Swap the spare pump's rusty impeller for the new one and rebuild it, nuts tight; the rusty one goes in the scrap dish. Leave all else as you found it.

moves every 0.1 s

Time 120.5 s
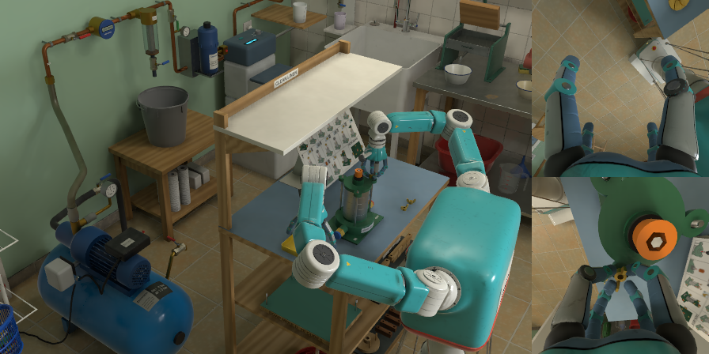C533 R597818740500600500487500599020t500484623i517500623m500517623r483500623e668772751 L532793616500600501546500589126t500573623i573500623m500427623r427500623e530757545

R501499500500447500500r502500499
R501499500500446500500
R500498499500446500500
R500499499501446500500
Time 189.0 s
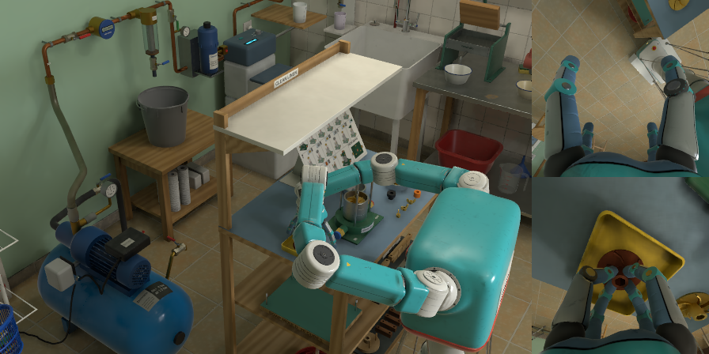C533 R532866700498600500563501422015t500486623i514500623m500514622r485500623e602797718 L532793616500600501546500589126t500573623i573500623m500427623r427500623e530758546

Ri482498490m499482490r520498489
Ri482498490m499482490r520498489
Ri482498490m499482490r520498489
Ri482498490m499482490r520498488
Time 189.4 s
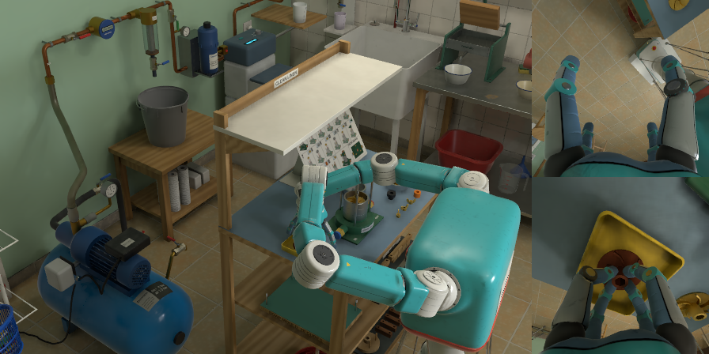C533 R532866700498600500563501422015t500486623i514500623m500514622r485500623e602797718 L532793616500600501546500589126t500573623i573500623m500427623r427500623e530758546

Rt500511494i484498491m499485492r517498490
Rt500505498i493499497m499493497r507499497
Rt500499500i501500500m500501500r499500500
Rt500498500i502500500m500502500r498500500
R501497499t500497500i503500500m500503500r497500500
R501490499t500496500i504500500m500503500r497500500
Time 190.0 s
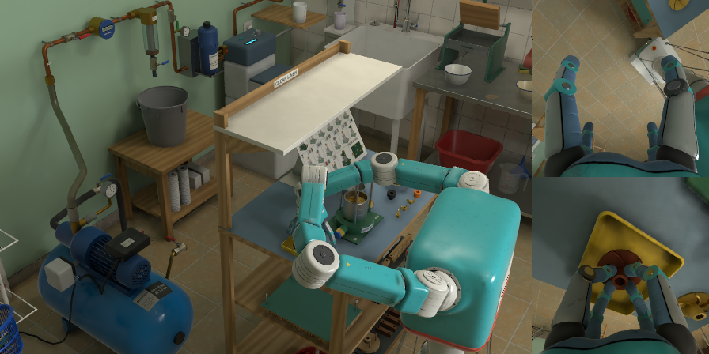C533 R532866700498600500563501422020t500484623i516500623m500517623r483500623e602797718 L532793616500600501546500589126t500573623i573500623m500427623r427500623e530758546

R501481499t500490500i510500500m500510500r490500500
R503470497t500489500i511500500m500511500r489500500
R508464494i509500500
R520472485500500499500
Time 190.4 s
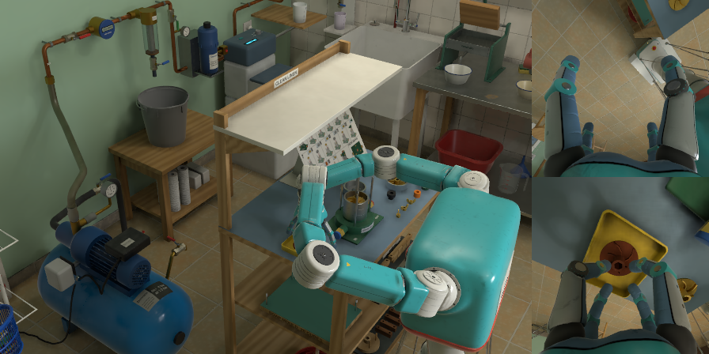C533 R534855699498600500563501422040t500473623i526500623m500526623r473500623e604791721 L532793616500600501546500589126t500573623i573500623m500427623r427500623e530758546

R534487474
R542496467
R545499466500500499500
R544500466
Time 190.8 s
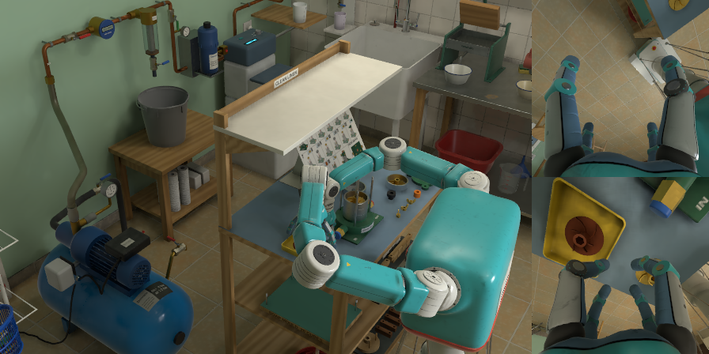C533 R551852687499600500563501422043t500472623i528500623m500528623r471500623e610787729 L532793616500600501546500589126t500573623i573500623m500427623r427500623e530758546

R541501468500500499500
R530506476
R517511487
R507509495500500499500
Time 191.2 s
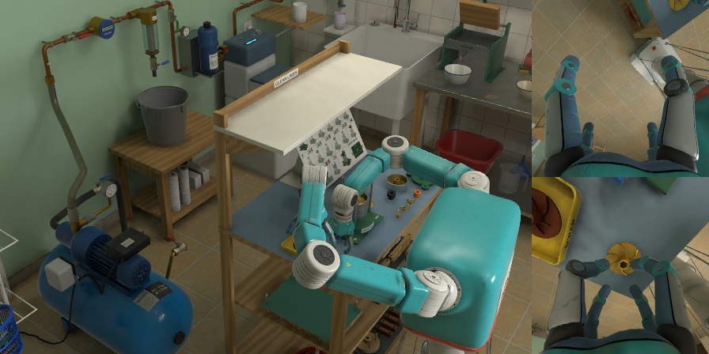C533 R564855677499600500563501422043t500472623i528500623m500528623r471500623e612788731 L532793616500600501546500589126t500573623i573500623m500427623r427500623e530758546

hold
hold
R501499499
Rt500503500i497500500m500498500r503500500
R501505499500499500500t500506498i491500497m500491497r510500497
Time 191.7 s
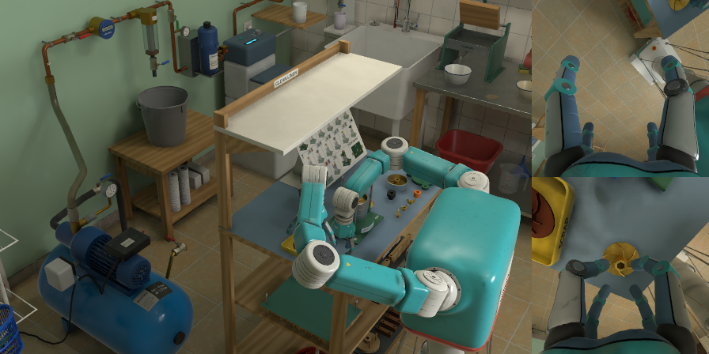C533 R565856677500600500563500422043t500472623i528500623m500528623r471500623e612789730 L532793616500600501546500589126t500573623i573500623m500427623r427500623e530758546

R502512499t500502500i498500500m500499500r502500500
R502518499t500507498i490500497m500491497r511500496
R501521499t500516493i478500489m500478490r523500489
R500517499t500501500i498500500m500499500r502500500
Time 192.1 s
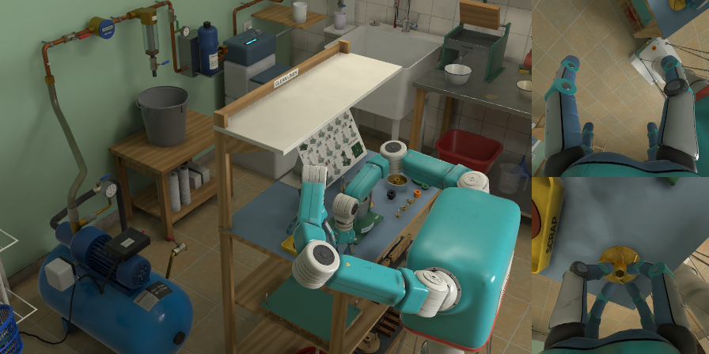C533 R565863676500600500563500423023t500481621i516500620m500517620r484500619e612793730 L532793616500600501546500589126t500573623i573500623m500427623r427500623e530758546

R501511499t500494503i508500504m500507504r491500504
R501505500i515500507m500514507
Ri517500507m500516507r483500507
Ri519500507m500509503r491500503
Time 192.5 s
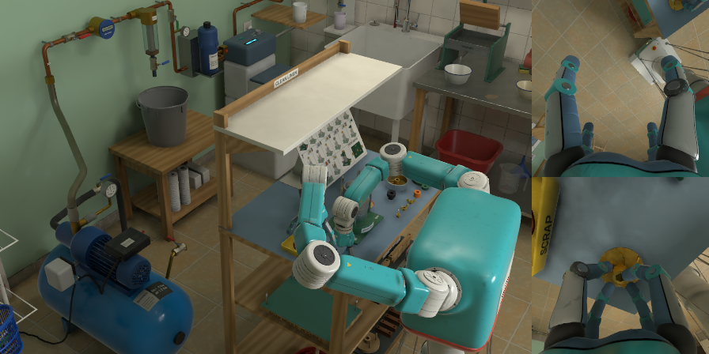C533 R565865676500600500564500423034t500476623i512500617m500523623r477500623e611794730 L532793616500600501546500589126t500573623i573500623m500427623r427500623e530758546

Ri522500509m500502501r498500501
Ri524500509m500499499r501500499
R502498501i526500509
R503489501i529500510
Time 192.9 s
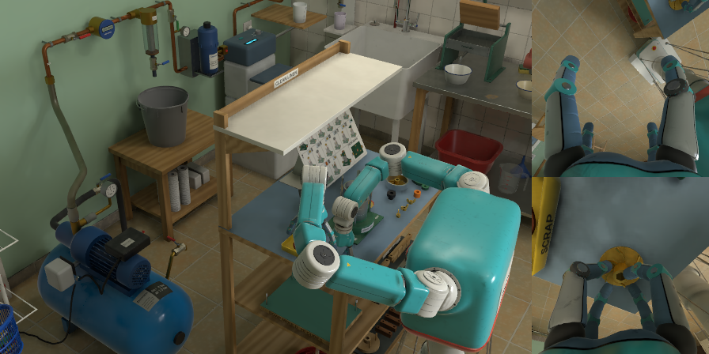C533 R565865676500600500564500423036t500476624i523500622m500525623r475500623e611794729 L532793616500600501546500589126t500573623i573500623m500427623r427500623e530758546

R501481501i513500504
R501476499i494500498
R501482499i487500497
hold
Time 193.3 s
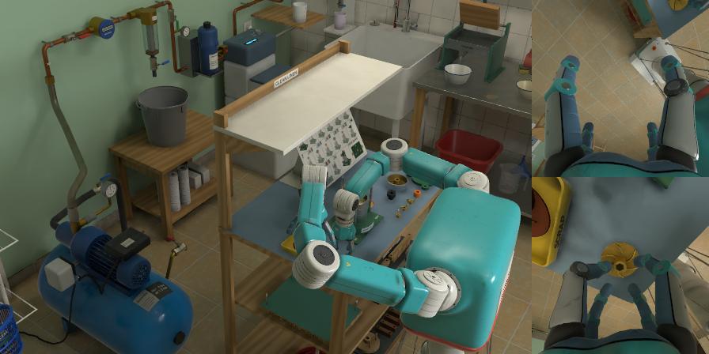C533 R565857676500600500564500423036t500475624i531500625m500525623r475500623e612790730 L532793616500600501546500589126t500573623i573500623m500427623r427500623e530758546

hold
Ri497500499
hold
R501504499
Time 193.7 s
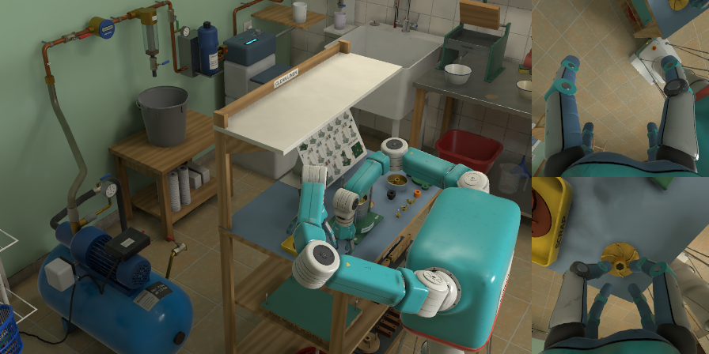C533 R565857676500600500563500423036t500475624i525500623m500525623r475500623e612790730 L532793616500600501546500589126t500573623i573500623m500427623r427500623e530758546

R501511500
R501516500
R500518499499501500500
R500514499
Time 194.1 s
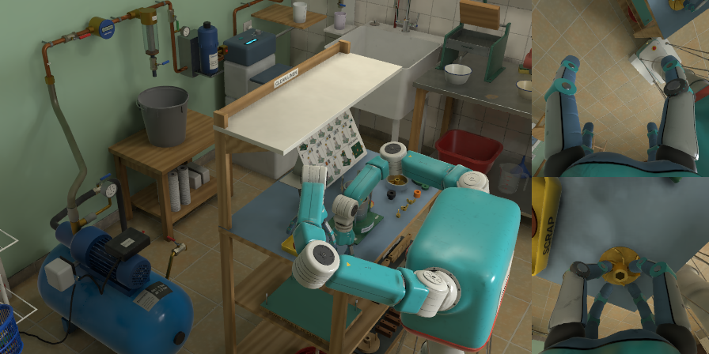C533 R565865676500600499563499422036t500475624i525500623m500525623r475500623e612794730 L532793616500600501546500589126t500573623i573500623m500427623r427500623e530758546

R501510500500500500500
R501504500
hold
hold
Rt500506500i495500500m500496500r504500500
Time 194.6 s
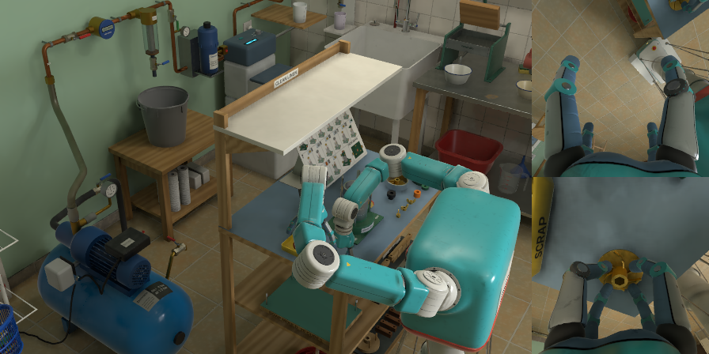C533 R565867676500600500563499422036t500475624i525500623m500525623r475500623e612796730 L532793616500600501546500589126t500573623i573500623m500427623r427500623e530758546

hold
Rt500506499i495500500m500496500r504500500
Rt500506500i495500500m500496500r505500500
Rt500505500i495500500m500496500
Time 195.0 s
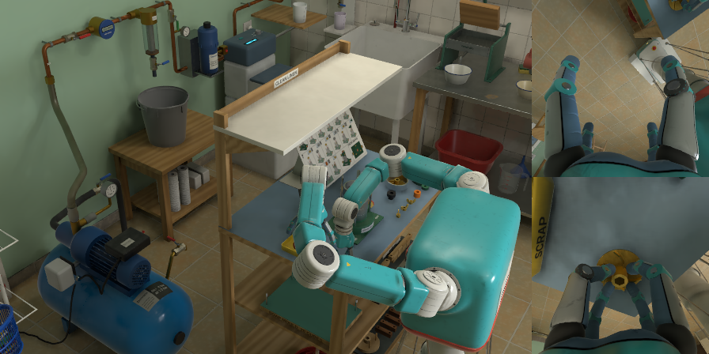C533 R565867676500600500563499422025t500483623i520500623m500521623r480500623e612796730 L532793616500600501546500589126t500573623i573500623m500427623r427500623e530758546

Rt500505500i495500500m500496500r505500500
Rt500500499i494500500m500495500r505500500
Ri494500500m500495500r505500500
Rt500499500i494500500m500499500r500500499
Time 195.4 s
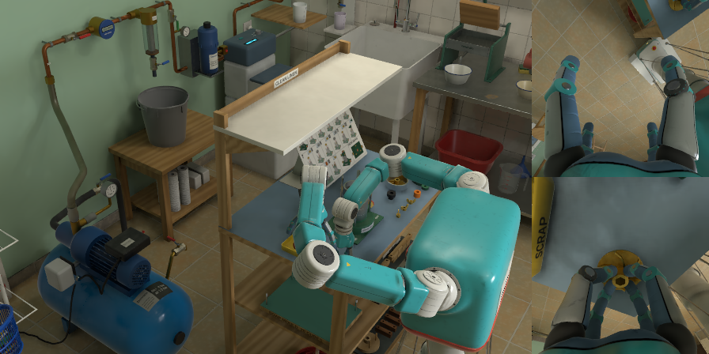C533 R565867676500600499563499422019t500485623i515500624m500517624r483500624e612796730 L532793616500600501546500589126t500573623i573500623m500427623r427500623e530758546

Rt500505498i494500496m500494497r506500497
Rt500510496i487500492m500488493r513500493
Rt500511495i486500491m500486493r515500493
R500497499t500509496
